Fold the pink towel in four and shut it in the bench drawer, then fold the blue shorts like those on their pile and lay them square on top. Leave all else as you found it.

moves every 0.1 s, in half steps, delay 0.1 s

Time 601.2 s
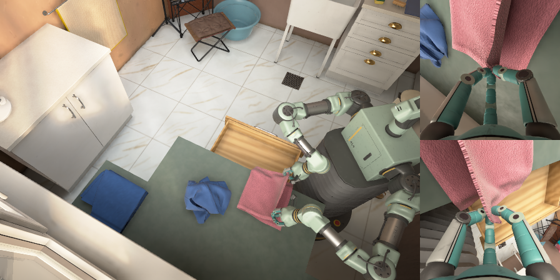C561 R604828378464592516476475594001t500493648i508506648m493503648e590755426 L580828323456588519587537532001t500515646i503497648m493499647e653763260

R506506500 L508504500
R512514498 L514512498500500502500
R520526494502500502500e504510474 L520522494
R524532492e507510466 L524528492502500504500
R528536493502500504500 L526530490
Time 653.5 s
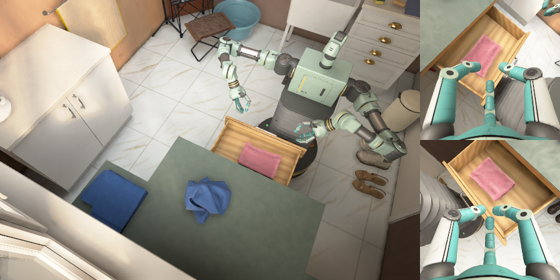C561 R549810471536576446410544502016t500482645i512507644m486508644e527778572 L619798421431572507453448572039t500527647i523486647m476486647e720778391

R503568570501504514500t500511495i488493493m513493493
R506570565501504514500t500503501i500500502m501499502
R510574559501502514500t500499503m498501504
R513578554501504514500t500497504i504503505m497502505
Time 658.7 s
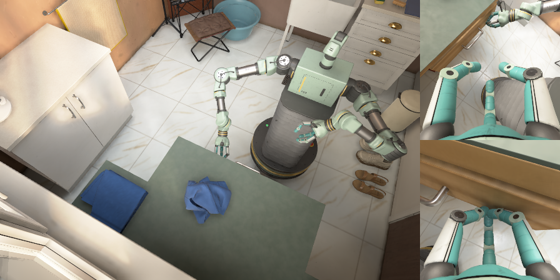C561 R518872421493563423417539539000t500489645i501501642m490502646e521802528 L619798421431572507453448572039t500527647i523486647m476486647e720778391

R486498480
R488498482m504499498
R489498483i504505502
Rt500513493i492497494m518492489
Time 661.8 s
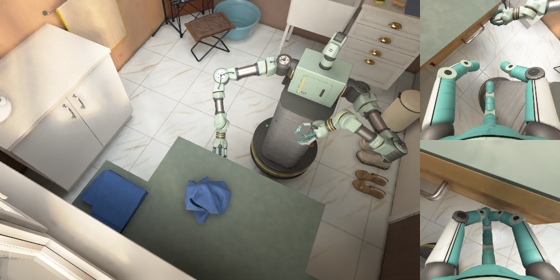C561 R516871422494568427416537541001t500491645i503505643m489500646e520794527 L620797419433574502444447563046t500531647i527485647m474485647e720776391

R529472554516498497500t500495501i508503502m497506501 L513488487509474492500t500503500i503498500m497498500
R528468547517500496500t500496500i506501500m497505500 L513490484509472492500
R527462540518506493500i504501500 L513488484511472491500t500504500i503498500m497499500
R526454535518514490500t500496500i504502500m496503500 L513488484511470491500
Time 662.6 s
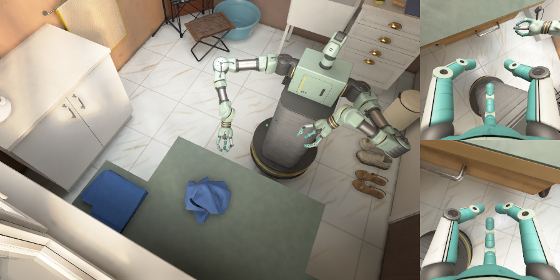C561 R525859436495581441425536556027t500478646i519511646m481510647e519782534 L624794414441580491423448536060t500538647i533481647m467481647e718769391

R542414517520530481500t500496500i504502500m496502500 L515486483510466490500t500503500i503498500m497498500
R544408510522532479500t500493500i507504500m493504500 L516486482511464488500t500504500i503498500m497498500
R546406509522532479500t500497500i504502500m496502500 L516486482512464490500i503499500m497498500
R545406505522532479500t500492500i507504500m493504500 L516486482512464490500t500504500i504498500m496498500
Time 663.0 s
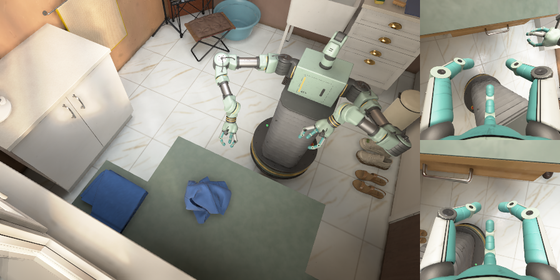C561 R531846438495587451440536572041t500471647i525514646m476514647e519773532 L626792411448584485415451517068t500542647i536479647m464479647e717764392

R547406503522532479500t500496500i503502500m497502500 L516486482512464490500t500503500
R545408502520532481500t500492500i507504500m493504500 L515484480512464490500t500504500i504498500m496498500
R544410500517534483500t500497500i503502500m497502500 L515484480512464490500t500503500i503498500
R544414500515534487500t500492500i507504500m492505500 L515486480512464490500t500505500i504498500m496497500
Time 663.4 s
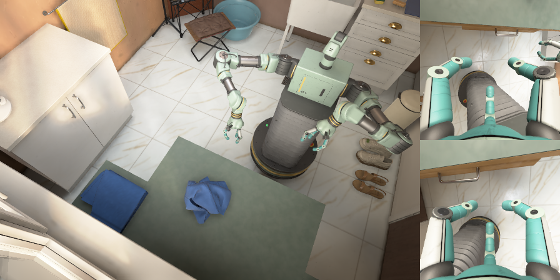C561 R537833439497592461456533583052t500465647i529517646m471517647e520767528 L628791408456588482411455499075t500545647i539477647m461478647e715761392

R544418497511534491500t500497500i503502500m497502500 L516486482510464490500i503498500
R544420497511532494500t500492500i507504500m493504500 L515486483510464490500t500504500i504498500m496498500
R546422496509532495500t500497500i504502500m497502500e520442461 L515486483511464491500t500503500i504498500m497498500
R547424495509530495500t500492500i507504500m493504500 L513486481512464490500t500504500i504498500m496498500
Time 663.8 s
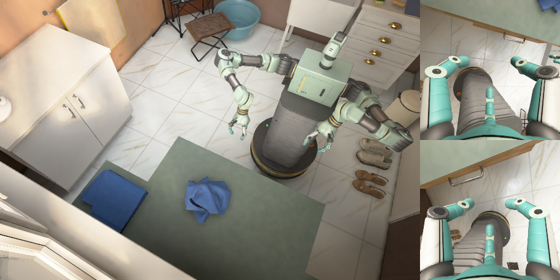C561 R545819439496595469477529593068t500457647i536521646m464521647e522757521 L631789404466592480411461475085t500551647i544475647m456475647e713756393

R548426492509530495500t500497500i503502500m497502500 L515486480512466490500t500504500i503498500
R548428492508530494500t500492500i507504500m493504500 L513486481511466491500t500504500i503498500m496498500
R546428490508530494500t500497500i503502500m497502500 L515488483511468491500t500504500i503498500m496498500
R546432490506530495500t500493500i507504500m493504500 L513488484509468492500i503498500
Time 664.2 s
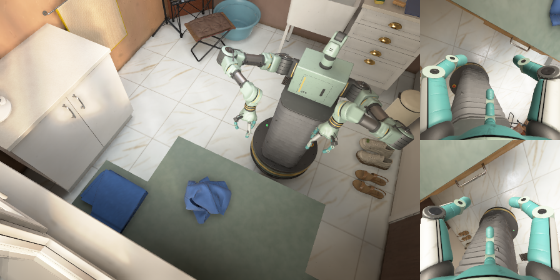C561 R552807438494597475494525597082t500451647i542524647m458524647e526748515 L633787401475595480416468456094t500555647i547473647m453473647e712753394

R547432488507528496500t500497500i503502500m497502500 L513486484509470492500t500504500i504498500m497498500
R547438488507526496500t500493500i506504500m494504500 L513488484508470491500
R545440486507526496500t500496500i503502500m497502500 L511488486509472492500t500503500i503498500m497498500
R541444487506524495500t500494500i505503500m494503500 L511490486509472492500t500502500
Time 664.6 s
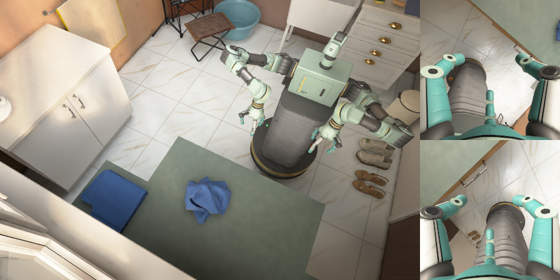C561 R559797436493598480510521597094t500445647i547528647m453528647e531741509 L635785398482597482423475441102t500559647i551471647m449471647e710750395

R538446487505522496500t500497500m497502500 L510490487509474492500t500503500i503498500m497498500
R537450488505520496500t500495500i505502500m495502500 L508490488508476494500
R537452488505520496500t500497500m497501500 L510490490506478492500t500502500i502499500m497499500
R533456486505518496500t500496500i504502500m496502500 L508490491506480495500
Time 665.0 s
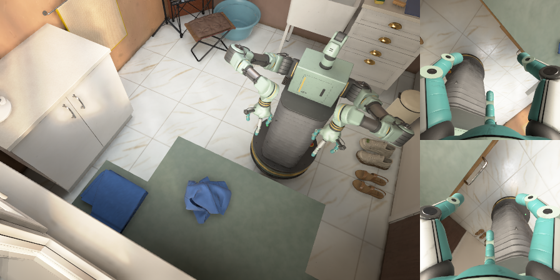C561 R565790434493598483521518596103t500440647i551530647m449530647e535736505 L636784396488598484431481430108t500562647i554469647m447469647e709748395

R530462489503516497500 L509492492506484495500t500501500
R519474492 L506494495503488497500
R510486497502506499500
R506494501
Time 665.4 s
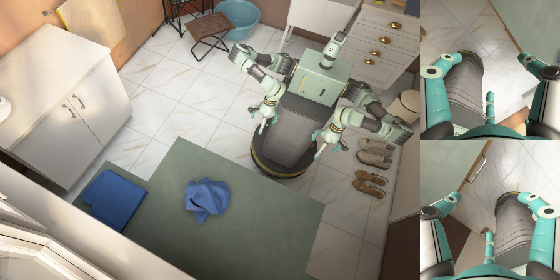C561 R569784431493599486530515594111t500437647i555531647m445531647e540732501 L638783394492599487438485423110t500563647i554469647m445469647e709747396

hold
hold
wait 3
R500498503
R498498504
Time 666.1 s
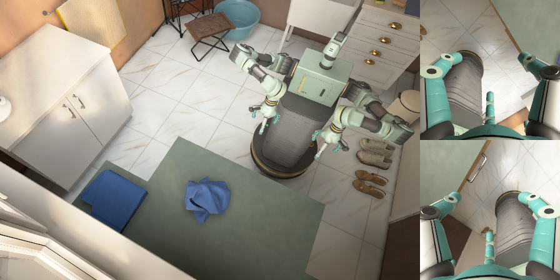C561 R570783431493599487531514594111t500436647i555531647m445531647e540732500 L638783394493599487439485423110t500563647i554469647m445469647e709747396

hold
hold
hold
hold
B502499500
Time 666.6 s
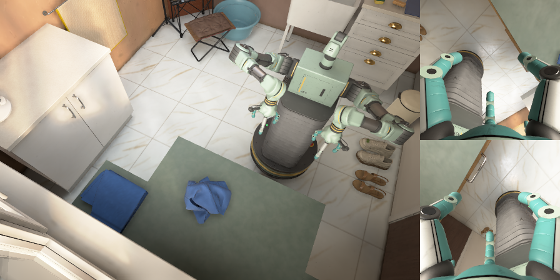C561 R569783432493599487531514594111t500436647i555531647m445531647e540732501 L638783394493599487439485423110t500563647i554469647m445469647e709747396

B506494500
B513488500
R494500499500500500500 B521481500
B529475501
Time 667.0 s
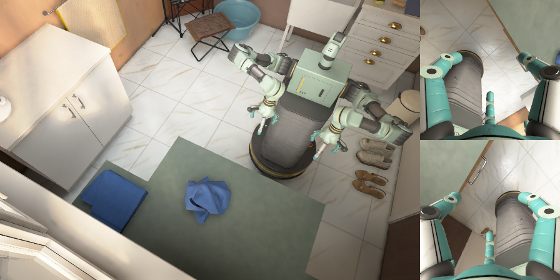C561 R566783430493599487531515594111t500436647i555531647m445531647e537732500 L635783393492599486439484423110t500563647i554469647m445469647e706747395

B535469501
B540464501
B545460501
R502496506 B549456501
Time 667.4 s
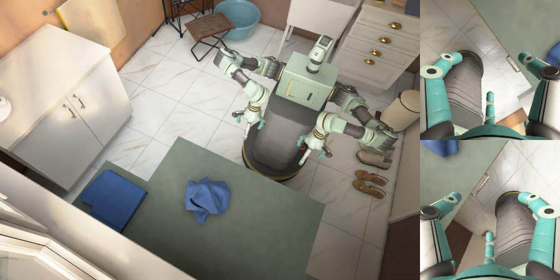C561 R544783422493599487531515594111t500436647i555531647m445531647e514732491 L612783385493599487439485422110t500563647i554469647m445469647e683747387

B552454501
B554452501
B555451501
B555451501
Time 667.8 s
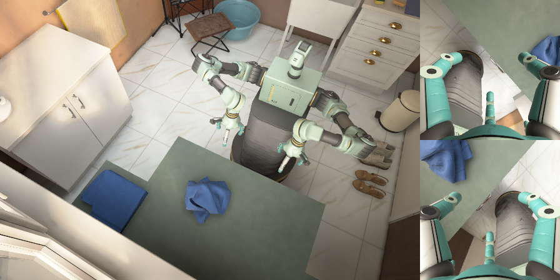C561 R520783413493599487530515594111t500436647i555531647m445531647e493732483 L589783376493599487439485422110t500563647i554469647m445469647e663747380

B554452501
B551455501
B548458501
B544461501
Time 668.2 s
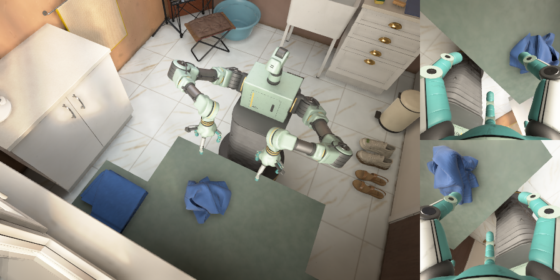C561 R492784403494599487530514594111t500436647i555531647m445531647e466732473 L561783366493599487439485422110t500563647i554469647m445469647e635747370

B539465501
B532471501
B526477501
B519483500
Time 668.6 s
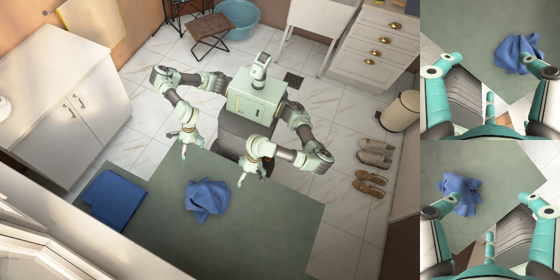C561 R473784395494599487530514594111t500436647i555531647m445531647e445732465 L542783359493599486439485422110t500563647i554469647m445469647e615747362

B512489500
hold
hold
hold
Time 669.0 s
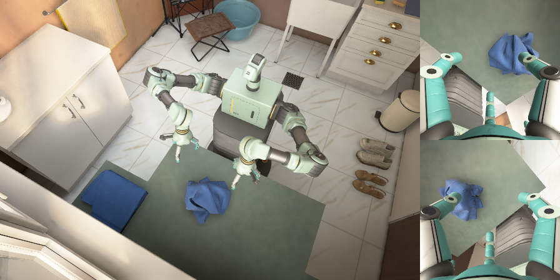C561 R468783394494599487530514594111t500436647i555531647m445531647e438732462 L537783357493599486439485422110t500563647i554469647m445469647e609747360

hold
hold
hold
hold
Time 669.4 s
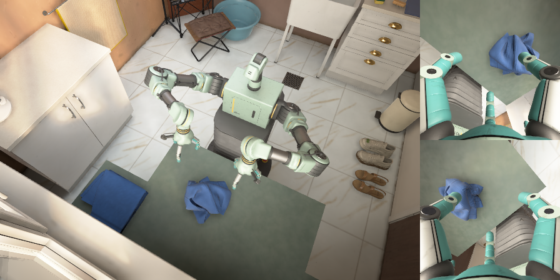C561 R469783394493599487530515594111t500436647i555531647m445531647e438732462 L538783357493599486440485422110t500563647i554469647m445469647e609747360

hold
hold
hold
hold
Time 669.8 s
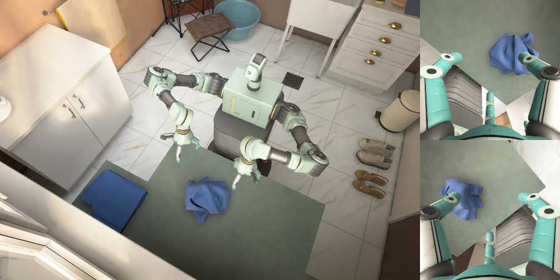C561 R469783394493599487530515594111t500436647i555531647m445531647e438732462 L538783357493599486440485422110t500563647i554469647m445469647e608747360

R501500502t500502500i499500500
R509506498500502500500m502499500
R516514495502504499500t500504500i497498500
R523520490503506498500i497498500m503498500
R526526487503508498500t500506500i492495500m507496500
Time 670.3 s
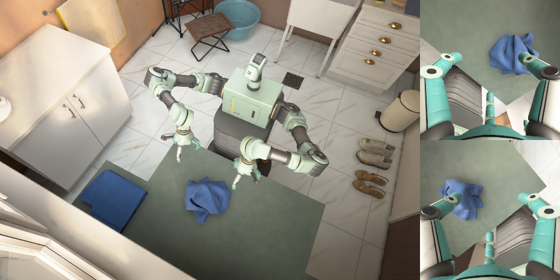C561 R470785393493599487531514594107t500439647i553531647m446531647e439733460 L538783357493599486440485422110t500563647i554469647m445469647e608747360

R530532486503510498500t500501500i497499500m502499500
R532536485503510498500t500502500i496498500m503498500
R533540484505512496500t500501500i498499500m503498500
R533542484505512496500t500506500i496497500
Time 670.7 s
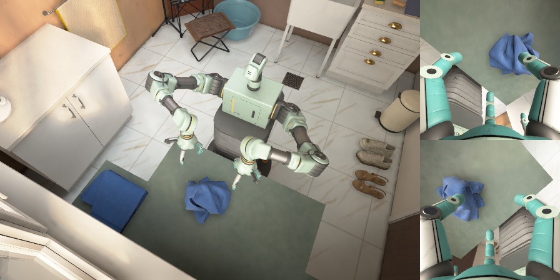C561 R474789391494599489536512593098t500442647i549528647m450529647e440734456 L538783357493599486440485422110t500563647i554469647m445469647e608747360

R533546484505512496500t500503500i496497500m504498500
R535548483505512496500t500507500i496498500m504498500
R535550483505514496500t500507500i496498500m504498500
R533552484506514495500t500505500i496498500m507496500
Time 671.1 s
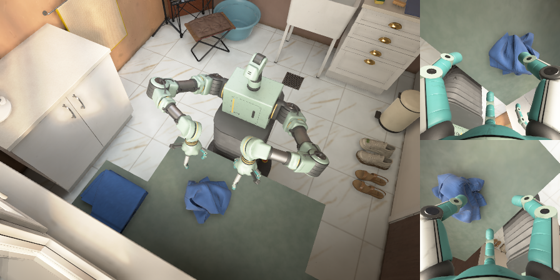C561 R480798387496600493543508590087t500449647i544525647m455526647e442739448 L538783357493599486440485422110t500563647i554469647m445469647e608747360

R532554485506514495500t500504500i496498500m504498500
R532556485506514495500t500505500i496498500m507496500
R530556486505514496500i496498500
R528556488505514496500t500505500i493496500
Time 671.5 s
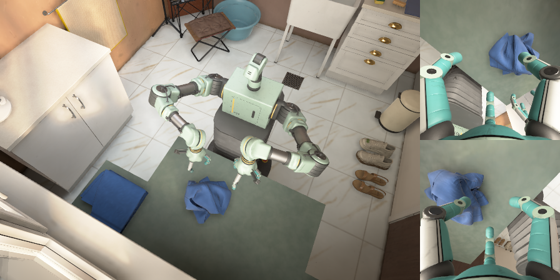C561 R484806385498600497549504587077t500454647i540523647m460523647e443743443 L538783357493599486440485422110t500563647i554469647m445469647e608747360

R526556487505514496500t500505500i496497500m505497500
R524556488503514498500t500505500i496497500m505497500
R521554488502512499500t500505500i496497500m505497500
R520552489500510500500t500505500i495498500m505497500
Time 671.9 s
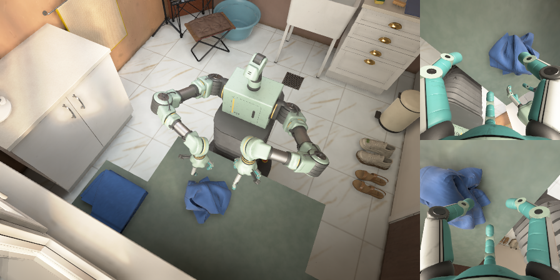C561 R489816382500600500557500582062t500461647i535520647m466519647e445751436 L538783357493599486440485422110t500563647i554469647m445469647e608747360

R517550489500510500500t500506500i495498500m505497500
R515550490500510500500t500506500i495498500m505497500
R513546490500510500500t500505500i495497500m505497500
R509544493500508500500t500506500i496497500m505497500
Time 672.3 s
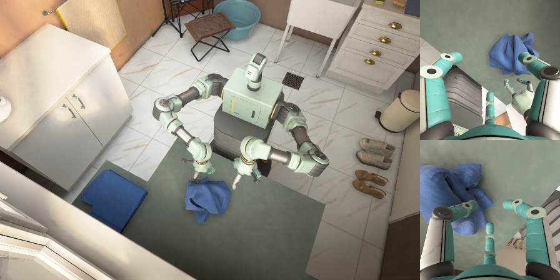C561 R492824380500600500561500580051t500467647i530517647m471516647e446755433 L538783357493599486440485422110t500563647i554469647m445469647e608747360

R508538494499508498500t500504500i496497500
R508532497t500507498i492495497m509495497
R506520498500504500500t500501500i498499500m501500500
R504510499500502500500m499501500
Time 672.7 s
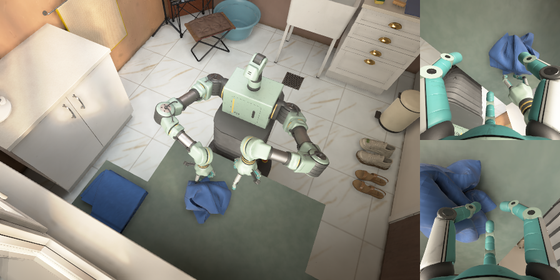C561 R493831379500600500564500577038t500473646i524514646m477513647e447760431 L538783357493599486440485422110t500563647i554469647m445469647e608747360

hold
hold
R500498503
hold
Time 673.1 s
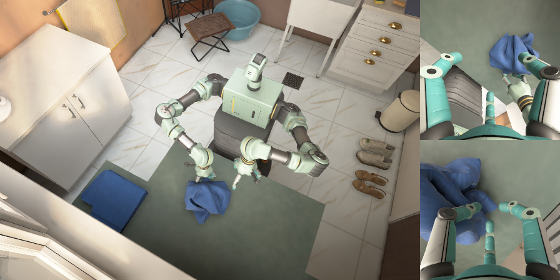C561 R493833379500600500565500576038t500473647i524514647m476514647e447761430 L538783357493599486440485422110t500563647i554469647m445469647e608747360

hold
R501506502
R501516502500498500500
R503528500
R502536499500496500500
R502540499
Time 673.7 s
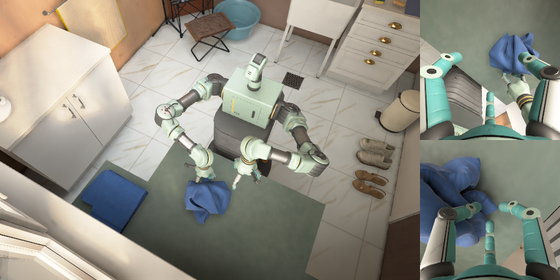C561 R494835378500600500564500577038t500473647i524514647m476514647e447763429 L538783357493599486440485422110t500563647i554469647m445469647e608747360

R503542500500496500500
R503538500
R503532500
R501520502498498501500t500499500
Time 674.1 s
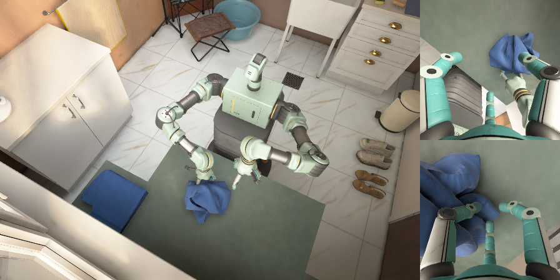C561 R494842378500600500563500578038t500473647i524514647m476514647e447767428 L538783357493599486440485422110t500563647i554469647m445469647e608747360

R501508502
R501502502
hold
hold
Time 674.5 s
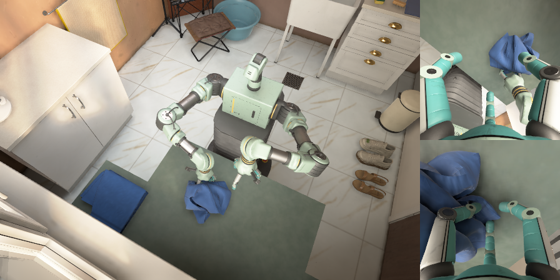C561 R494844378499600499562501578038t500474646i524514647m476514647e448768428 L538783357493599486440485422110t500563647i554469647m445469647e608747360

Rt500504500i496498500m504497500
hold
Rt500504500i495497500m504497500
Rt500504500i495497500m505497500
Rt500504501m505497500
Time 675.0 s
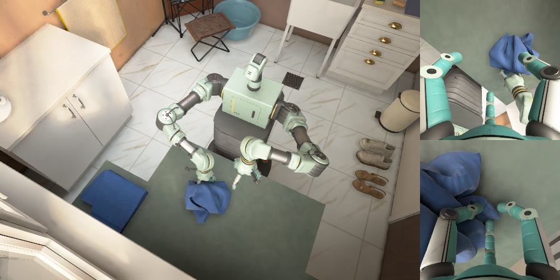C561 R494844378499600499562501578031t500477646i520512647m479512647e448768428 L538783357493599486440485422110t500563647i554469647m445469647e608747360

Rt500504501i495497500m505497500
Rt500505500i495497500m506497499
Rt500506500i495497500m506497499
Rt500506499i495497499m506497499
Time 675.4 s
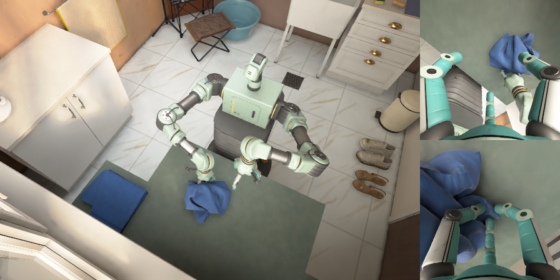C561 R494844378500600499562501578019t500482647i514508647m484509647e448768428 L538783357493599486440485422110t500563647i554469647m445469647e608747360

Rt500506500i495497500m505497500
Rt500506500i495497500m505497500
Rt500505500i495497500m506497500
Rt500506500i493496499m507496499
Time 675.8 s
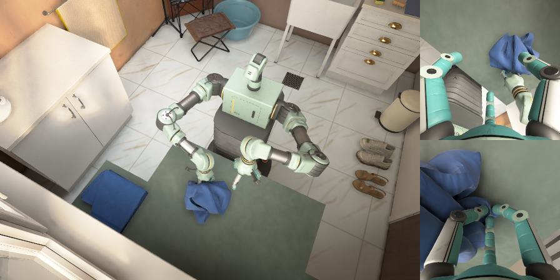C561 R494844378500600500562501578011t500489647i512506648m487507648e448768428 L538783357493599486440485422110t500563647i554469647m445469647e608747360

Rt500507499i494497498m503499498
Rt500507499i496498498
Rt500508496i488494494m511494494
Rt500518489i474485483m525486484
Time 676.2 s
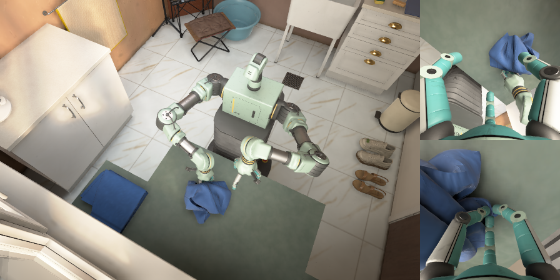C561 R494844378500600499562501578008t500492648i512507649m487507648e448768428 L538783357493599486440485422110t500563647i554469647m445469647e608747360

Rt500526481i464478469m536479471
Rt500530478i461476463m538479467
Rt500529478
hold
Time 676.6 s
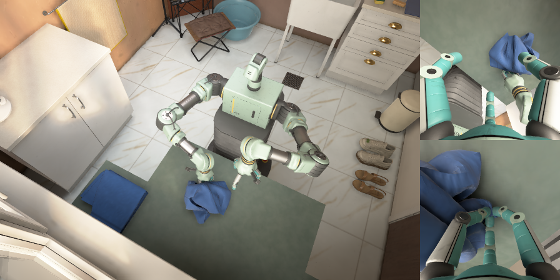C561 R494844378499600500562501578003t500494647i508508648m490505647e448768428 L538783357493599486440485422110t500563647i554469647m445469647e608747360

Ri464476465
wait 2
R500496503 L500496503
R500490503e502494499 L500488503e497494500
R500480503e502482499 L500478503e497482500
R500466503e502468499 L500464503e496468498
R500452503e502456499 L501452504e496456498
R501440504e502448499 L501440504e497446500
